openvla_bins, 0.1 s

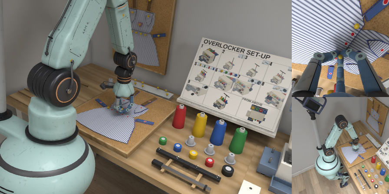R -108 61 1181, -9 86 49, 52 -38 76, 1, tips 0 -9 145, 8 4 145, -6 4 144. Base. Camera 668, 9 -87 -49

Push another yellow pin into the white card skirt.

128 129 128 128 128 128 4 128 128 128 127 129 128 129 127 127 128 128 128
